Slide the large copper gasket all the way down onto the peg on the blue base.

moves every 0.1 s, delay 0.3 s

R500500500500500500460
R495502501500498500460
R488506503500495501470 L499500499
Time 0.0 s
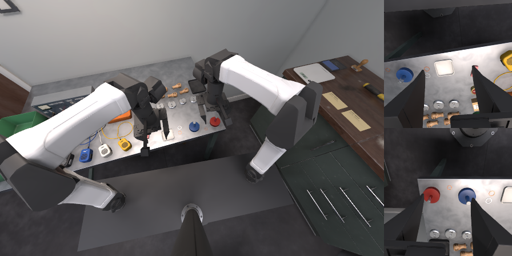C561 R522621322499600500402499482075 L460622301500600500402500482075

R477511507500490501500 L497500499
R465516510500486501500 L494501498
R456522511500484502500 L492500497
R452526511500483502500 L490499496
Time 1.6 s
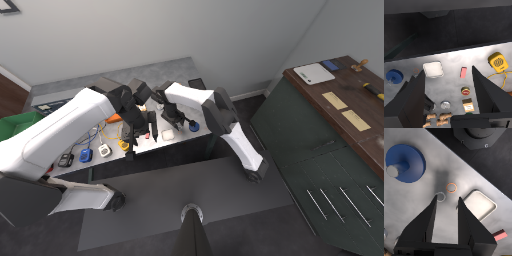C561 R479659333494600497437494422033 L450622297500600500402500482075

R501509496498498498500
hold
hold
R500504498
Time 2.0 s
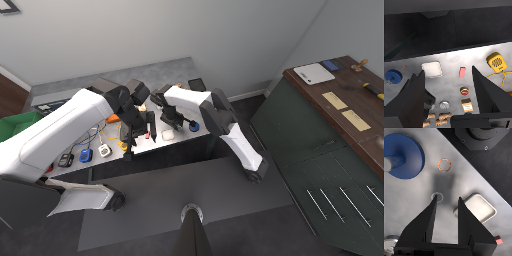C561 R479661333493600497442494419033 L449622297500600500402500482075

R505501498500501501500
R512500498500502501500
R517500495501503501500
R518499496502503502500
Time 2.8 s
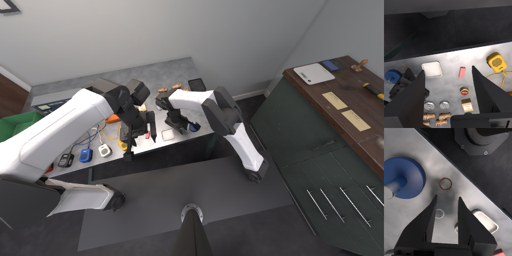C561 R486665330493600497440494421033 L449622297500600500402500482075

R504502500501502501500
R502500500
R501498501
hold
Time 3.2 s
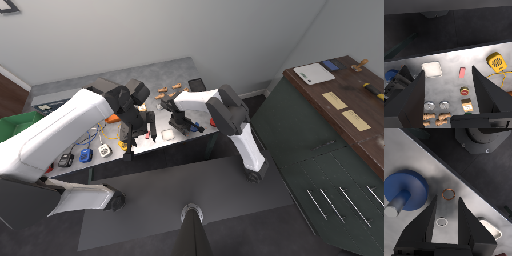C561 R489667329492600499438494422033 L449622297500600500402500482075

R500496502
hold
R499496502
R498502501500499501500
R497507499500498500500
R497508499
R498509499499499500500
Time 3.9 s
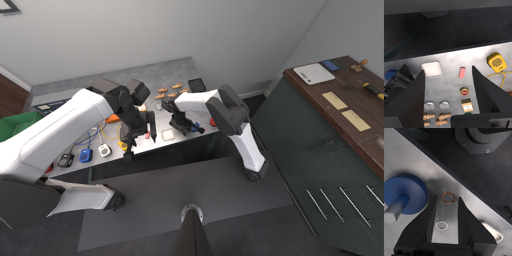C561 R489668329491600498438494422033 L449622297500600500402500482075

R499509499
R500508498499499499500
R500507498
R500508499499499499485
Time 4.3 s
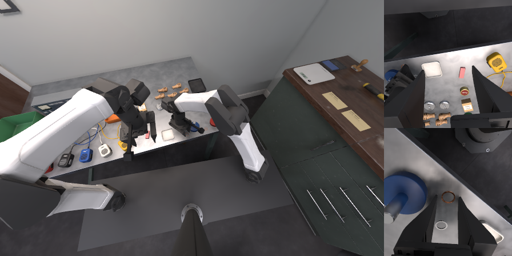C561 R488669329491600498439493421033 L449622297500600500402500482075

hold
hold
R500508497499500499496
hold
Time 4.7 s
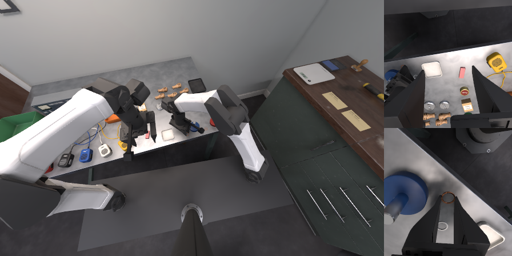C561 R488669329491600499439494421021 L449622297500600500402500482075

hold
R498496498499500501500
R497483500500500501500
R498470502501502502500
R499459506502504503500
R500453509502505504500
R504454514502506503500
R510464518502507503500
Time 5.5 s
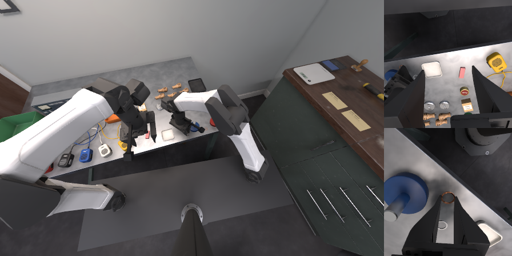C561 R490665329493600498438494422021 L449622297500600500402500482075

R514473519501508502500
R515482519501508501500
R514488519501507501500
R511493516501505502500
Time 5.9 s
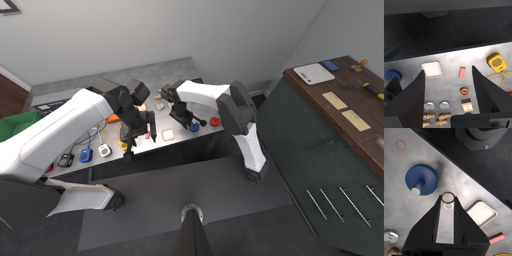C561 R492651334490600500433493426021 L449622297500600500402500482075

R509497513
R505504508500502501500
R503510505499501500500
R502511502
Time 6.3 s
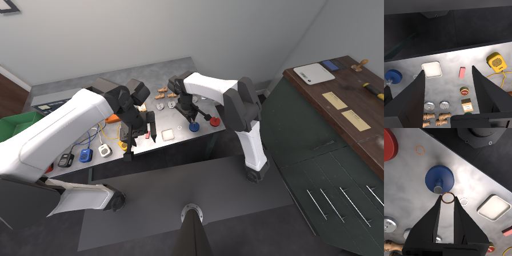C561 R498649340490600501427493432021 L449622297500600500402500482075

hold
hold
hold
R503505500499500500500
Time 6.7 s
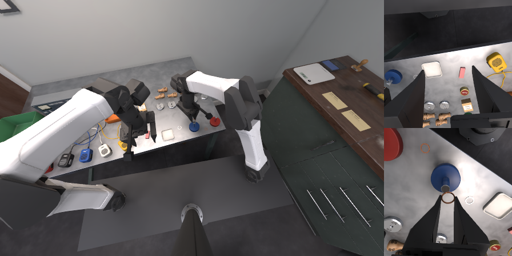C561 R498650342489599502426493433021 L449622297500600500402500482075

R504503501500500501500
R505505500
R505506500
R504509500500500500500
R502512499499500500500
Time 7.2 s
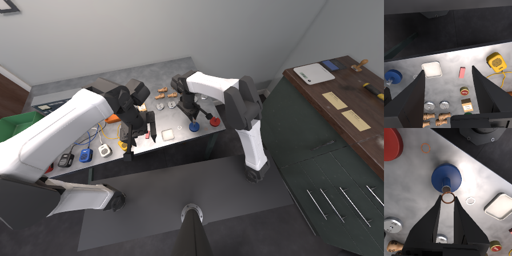C561 R500652342490599501426493433021 L449622297500600500402500482075

R501511499
R501510500
R502510499
R502510499
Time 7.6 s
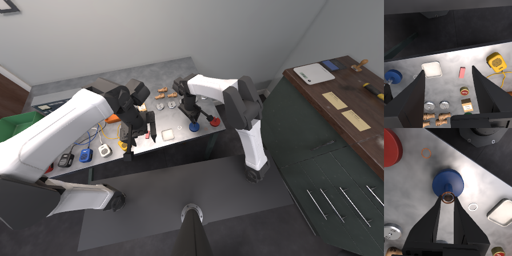C561 R500655342490599501426493433021 L449622297500600500402500482075

R502511498
R502511499
hold
R502507499
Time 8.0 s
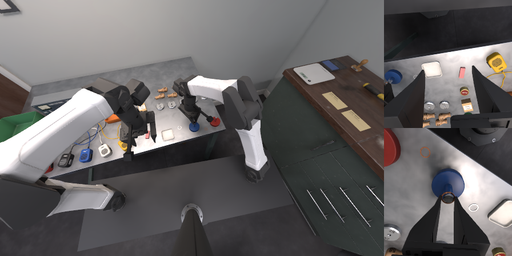C561 R500656342489599501426493433021 L449622297500600500402500482075

hold
hold
R501508498
R499511497
R500514497
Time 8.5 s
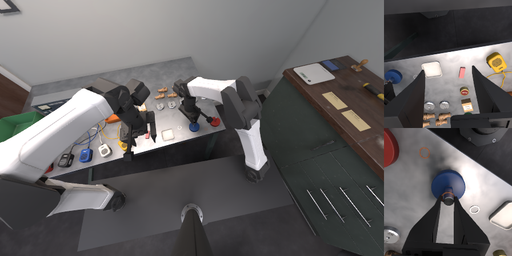C561 R500658342489599501426493433021 L449622297500600500402500482075

R501516496
R500516496
R500515496
R500513497
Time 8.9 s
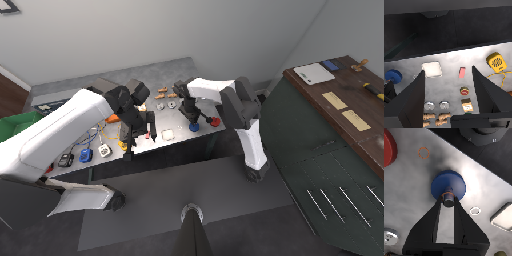C561 R500660342489599501427493433021 L449622297500600500402500482075

R500512497
R499510497
R500509497
R500508497
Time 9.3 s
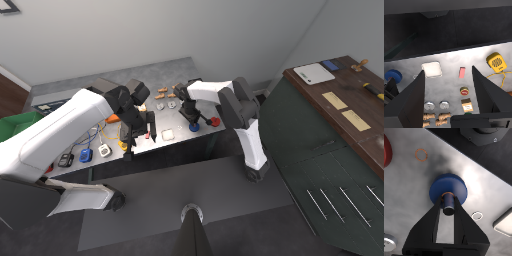C561 R500664342489599501426493433021 L449622297500600500402500482075

R500508497
hold
hold
R501508497499500499513
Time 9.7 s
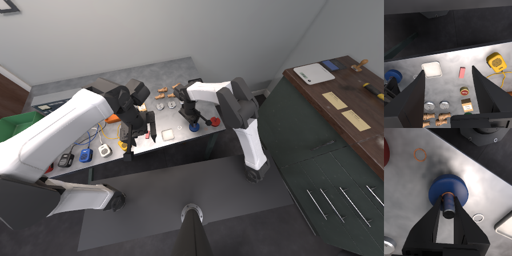C561 R499665342489599501426493433021 L449622297500600500402500482075

R501506497499500499529
R501499499500500499500
R501490501501500500500
R501481502
R499472503
